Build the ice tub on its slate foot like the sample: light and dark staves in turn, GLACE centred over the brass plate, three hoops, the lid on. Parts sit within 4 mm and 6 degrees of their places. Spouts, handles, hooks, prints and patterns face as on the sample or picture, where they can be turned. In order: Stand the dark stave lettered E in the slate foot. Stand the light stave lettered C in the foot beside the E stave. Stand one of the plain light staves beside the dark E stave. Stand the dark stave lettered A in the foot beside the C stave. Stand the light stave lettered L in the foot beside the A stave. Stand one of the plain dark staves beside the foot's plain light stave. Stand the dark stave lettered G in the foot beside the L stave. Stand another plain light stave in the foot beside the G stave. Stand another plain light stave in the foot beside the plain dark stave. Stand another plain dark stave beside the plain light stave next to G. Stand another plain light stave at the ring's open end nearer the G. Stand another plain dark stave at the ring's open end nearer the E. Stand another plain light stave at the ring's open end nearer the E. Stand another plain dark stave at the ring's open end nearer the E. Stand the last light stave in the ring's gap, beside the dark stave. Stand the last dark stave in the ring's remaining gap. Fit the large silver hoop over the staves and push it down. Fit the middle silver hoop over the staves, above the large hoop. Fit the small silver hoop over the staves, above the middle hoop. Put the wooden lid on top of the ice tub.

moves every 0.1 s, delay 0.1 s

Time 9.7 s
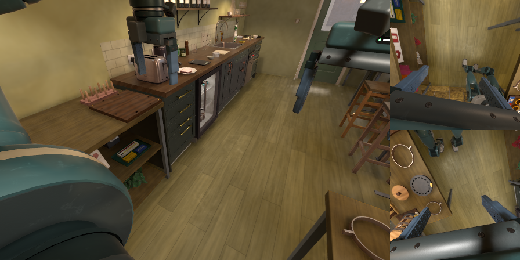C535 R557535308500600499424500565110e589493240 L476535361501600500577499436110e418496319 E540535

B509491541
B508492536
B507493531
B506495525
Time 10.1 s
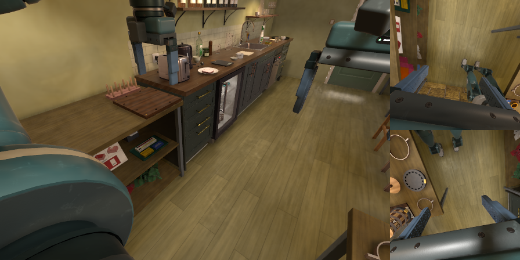C535 R557535308500600499424500565110e589493241 L476535361501600500577499436110e417496318 E540535

B504496520
B503497514
B502498508
hold
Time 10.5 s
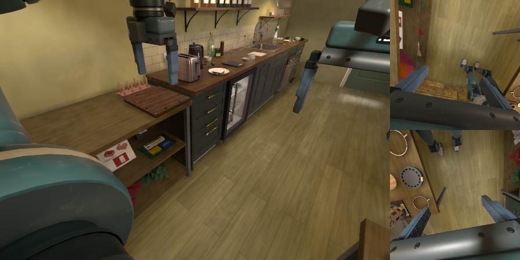C535 R557535308500600499424500565110e589493242 L476535361501600500577499436110e417496317 E540535

hold
hold
hold
E491501
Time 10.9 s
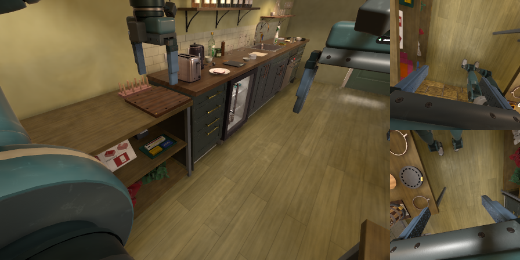C535 R557535308500600500424500565110e589493242 L476535361501600500577499436110e417496317 E540535

E470502
E439504
E407507
E379509
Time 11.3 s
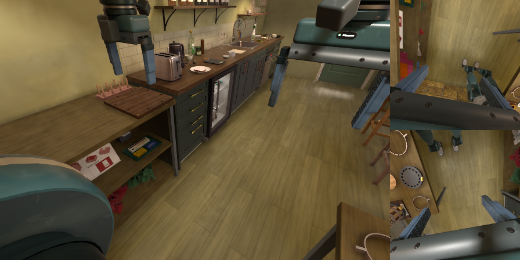C535 R545535316500600500415500552110e586493255 L456535356501600500586499449110e405496304 E531536

E358511
E345511
E341512
E347511
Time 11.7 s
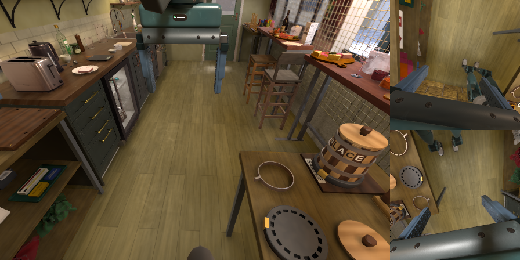C538 R487534326500600500400500495110e556492300 L392534309501600501600499506110e379495236 E497538

E364510
E388508
E420506
E453503
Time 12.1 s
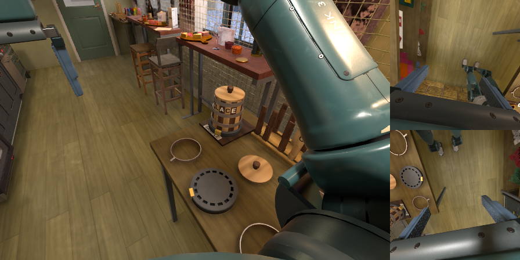C540 R437533304500600500419500441110e509491320 L367533238500600501580499560110e395494170 E464541

hold
hold
hold
hold
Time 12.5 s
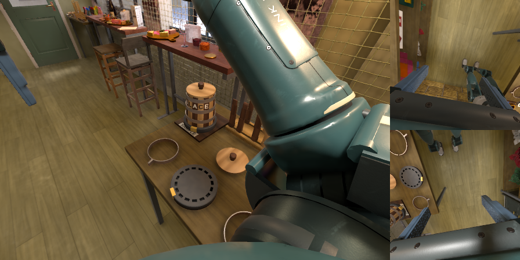C541 R429533297500600500426500432110e499491320 L367533222500600501573499568110e403494159 E457541

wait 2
R509504507501503499460
R521509516502506499460
R534514526503510499460
R543519533505514498460e540500523
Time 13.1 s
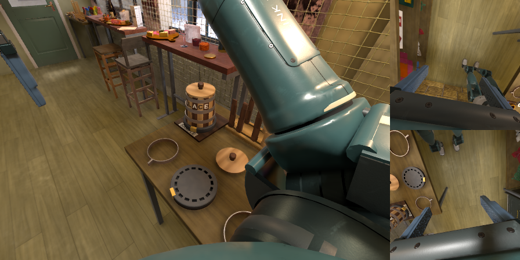C541 R433535300501600501424502435100e503491323 L367533222500600501573499568110e403494159 E457541

R547521537505515497460e544501522
R549521537505515497460e545504520
R549521537506515498460e546507518
R549521537506515498462e546509515
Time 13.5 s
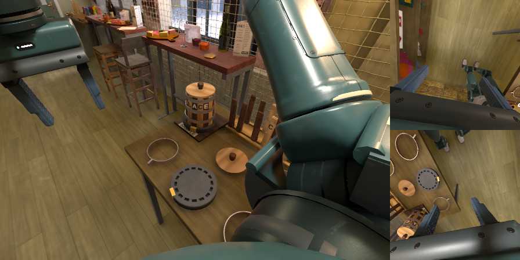C541 R453544315505600507412508453064e521492333 L367533222500600501573499568110e403494159 E457541

R551521537506516498500e547511513
R551520535506516498500e548513510
R552519533506515499500e549516507
R553518532507515499500e550520504
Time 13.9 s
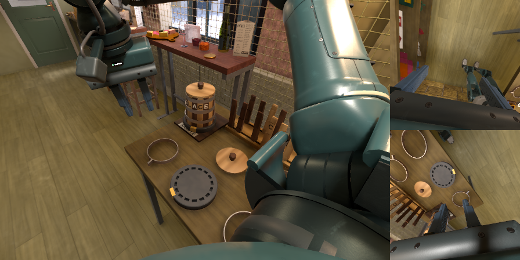C541 R475553330510598514404513476028e542497339 L367533222500600501573499568110e403494158 E457541

R556517531507515499500e552524501
R557516529507515499500e553529498
R558515526508515500500e553534494
R559514524508515500500e552539489
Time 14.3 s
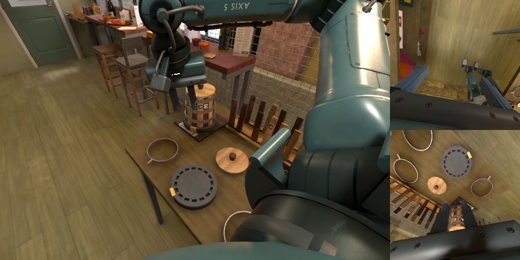C541 R499561343515597521401515499026e565507340 L367533222500600501573499568110e403494159 E457541

R561512523508515500500
R558511520507514500500
R541508513505510500500
R522504507503505499500
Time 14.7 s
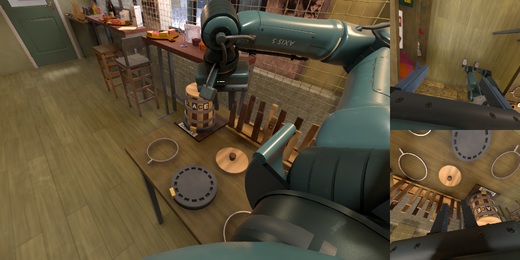C541 R523567352518594528403513521026e587528333 L367533222500600501573499568110e403494159 E457541

R512500505502503499500
R510500504502503499500
R510502503
R510503503501502500500
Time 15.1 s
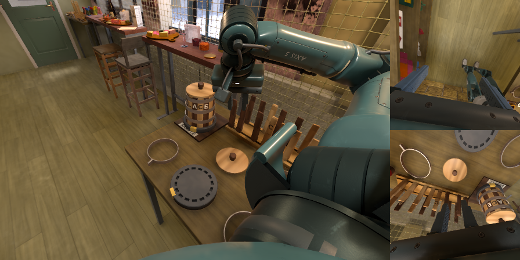C541 R531568354521593530405512528026e592535330 L367533222500600501573499568110e403494159 E457541

R510502503501503500500e506509494
R510501503502503500500e508504492 Le500498499
R510501503502502500500e508502491 Le501499500
R512502503501502500500e509504492
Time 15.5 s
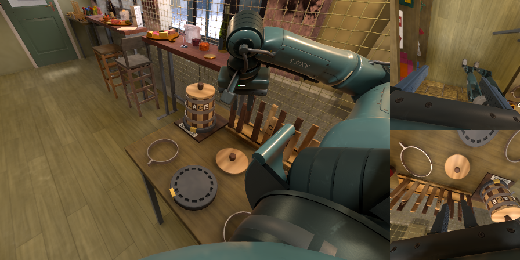C541 R535570355521593531406511531026e594540328 L367534222500600501573499568110e403494158 E457541

R512502504501503500500e508505492
R517503505503504501500e511506487
R535507510505508501500e523513471
R554510515507512502500e531511454
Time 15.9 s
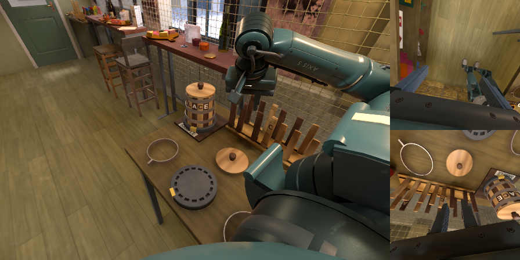C541 R541570357522592532407510536026e598541323 L367533222500600501573499568110e403494158 E457541

R560511517508514502500e532500447
R555509515508512502500e524490451
R541506511506509501500
R527504507504506501500
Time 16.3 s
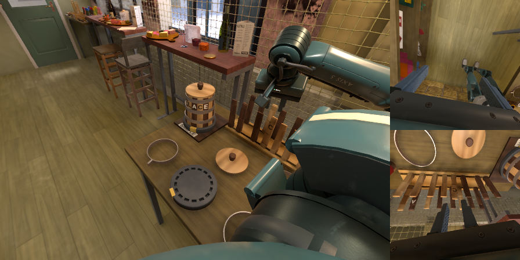C541 R564575364526589537415503553026e610542303 L367533222500600501573499568110e403494159 E457541

R512502504
hold
hold
hold
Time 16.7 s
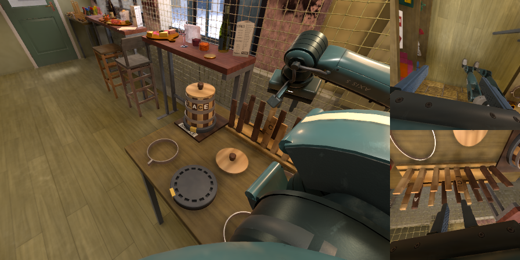C541 R571576366527588539418500557026e613542297 L367533222500600501573499568110e403494158 E457541

hold
hold
R499500500
hold
R499500500
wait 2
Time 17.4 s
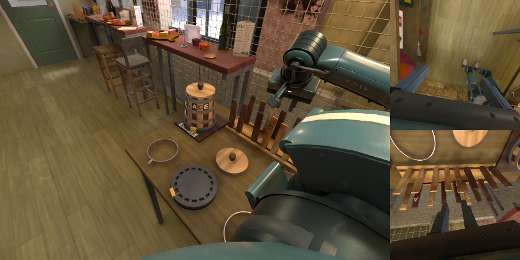C541 R571575366527588539418500557026e612542298 L367533222500600501573499568110e403494158 E457541

R501501503501506503500
R503501506503514507500
R505500509504523512500
R507500512504530515500e497507508
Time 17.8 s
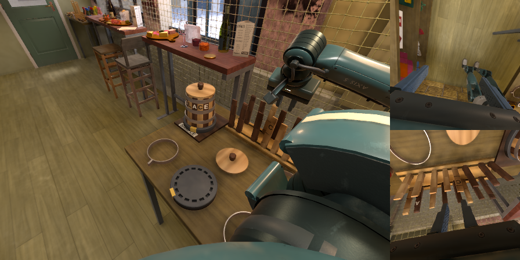C541 R572576367527589538427493568026e612542298 L367533222500600501573499568110e403494158 E457541

R508500513504533516500
R508500514505534516500
R507500513505535516500
R507500513504536516500e496503509
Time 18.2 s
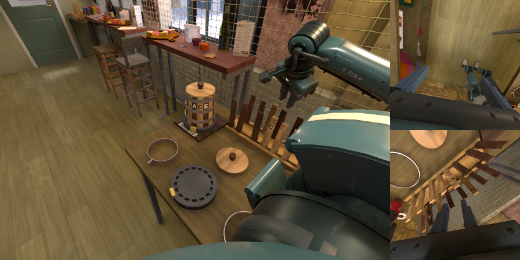C541 R575575373522592532472475593026e611543301 L367533222500600501573499568110e403494159 E457541

R507500514503536515500e495504511
R508500514503536514500e494502512
R508500514502536513500e495500511
R507500513502536512500e495498511
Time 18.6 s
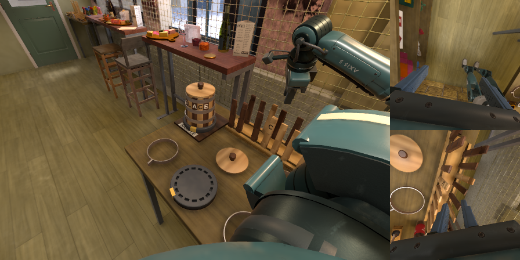C541 R578576379518595525529471591026e609545306 L367533222500600501573499568110e403494158 E457541

R507500514502537512500e494499512
R507499514501537511500e493499513
R508500513500538510500
R508500513500537509500
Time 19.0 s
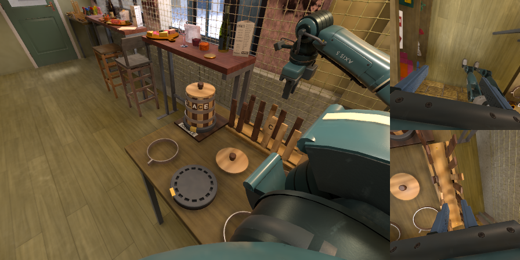C541 R581576385513598517577479560026e606544311 L367533222500600501573499568110e403494159 E457541

R507500514500538509500
R507500514500538509500
R507500513499538508500
R508500513499538507500
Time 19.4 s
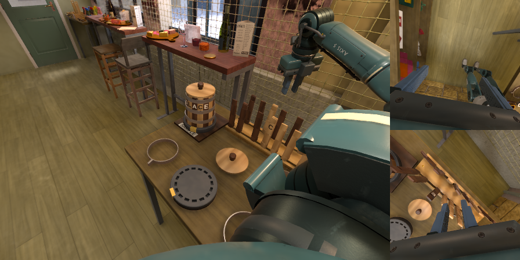C541 R584576391508599511599491509026e603542316 L367533222500600501573499568110e403494158 E457541

R507500514498538506500
R507500514497538505500
R507500513497537505500
R507500512497534504500
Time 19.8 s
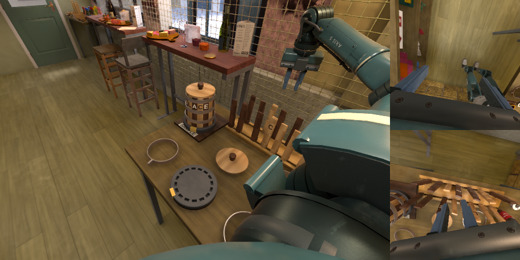C541 R588576397504600503589498454026e599539323 L367533222500600501573499568110e403494158 E457541

R505499509498526502500
R503500506498518501500
R502500503499509501500
R501500501500503500500
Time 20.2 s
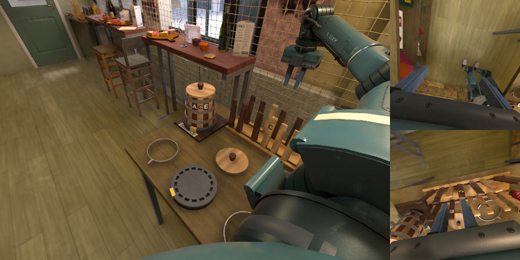C541 R590575400501600499567499426026e595538328 L367533222500600501573499568110e403494158 E457541

hold
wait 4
R501500500
hold
hold
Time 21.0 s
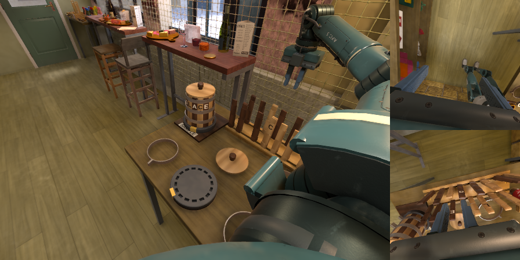C541 R590575400501600500567499425026e594537328 L367533222500600501573499568110e403494159 E457541

hold
R496502498500493500500
R492504497500485500500
R489505495500476500500
R486506494500469500500
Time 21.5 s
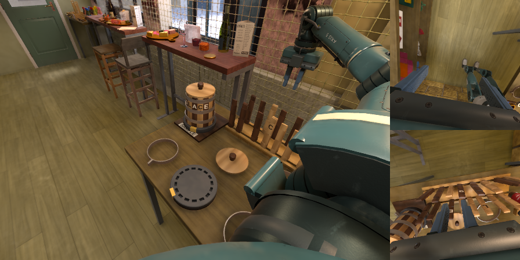C541 R588576400501600500574499433026e595538327 L367533222500600501573499568110e403494159 E457541

R486506494500465500500e503504497
R486506494499463500500e502504497
R487506494499463500500e502503497
R487505494500463501500e503501496
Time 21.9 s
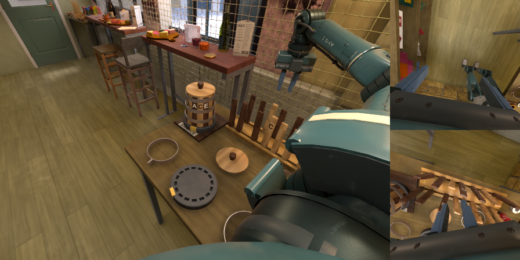C541 R583578397501600500597499477026e596538325 L367532222500600501573499568110e403493159 E457541

R487506494500463501500e503501496
R487507494500464500500e502502498
R485509494500463500500
R482511493500466500500
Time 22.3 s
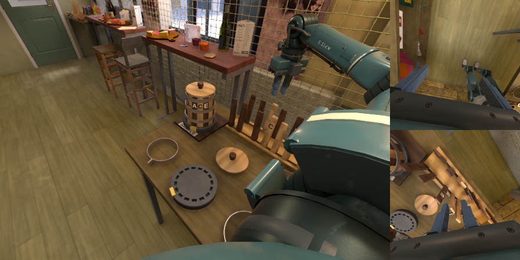C541 R577581394501600500595500531026e598539324 L367532222500600501573499568110e403493159 E457541

R478515490500479500500
R476519489
R482519492
R489517496
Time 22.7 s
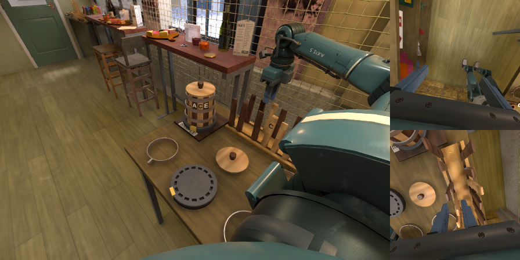C541 R568587391501600500580499560026e599539323 L367532222500600501573499568110e403493159 E457541

R495510498500500501500
hold
R500500500
hold
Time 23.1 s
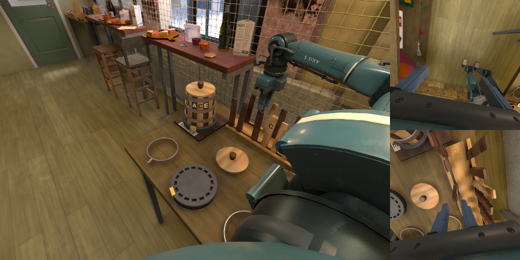C541 R565591389500600500580500560026e599539323 L367532222500600501573499568110e403493159 E457541

hold
hold
R500510500
R500520500
R500525500499500499500
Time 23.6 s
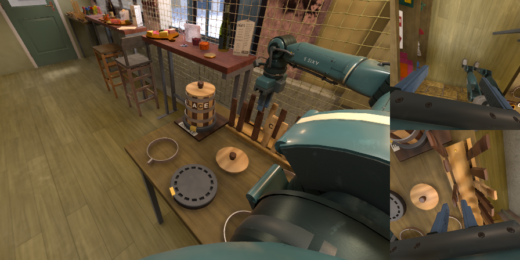C541 R565594389500600500580500559026e599539323 L367532222500600501573499568110e403493159 E457541

R500522500
R499513500
hold
R500500500
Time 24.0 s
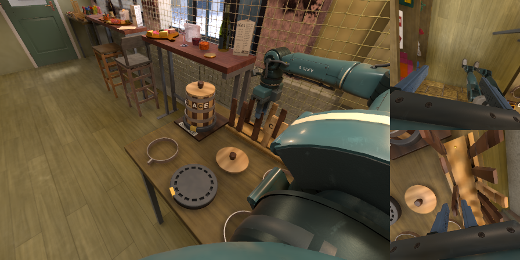C541 R565601389501600499580500559026e598539323 L367532222500600501573499568110e403493159 E457541

hold
R500500500500500500474
hold
hold
hold
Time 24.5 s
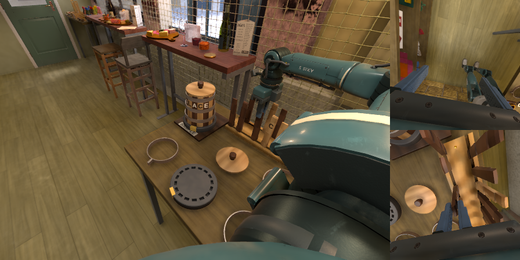C541 R565601389501600499580500559009e598539323 L367532222500600501573499568110e403493159 E457541

hold
hold
R500498500
R500489500
R499479499500499500500
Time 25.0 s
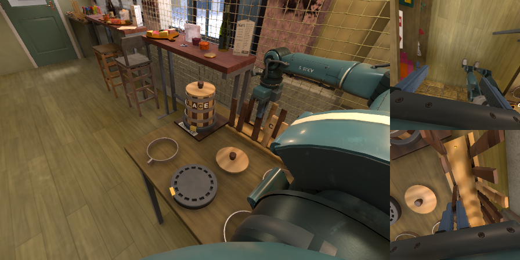C541 R565601389501600499580500559007e598539323 L367532222500600501573499568110e403493159 E457541

R493469493500494500500
R485465486500487500500
R478475479501476500500
R474490474500466500500
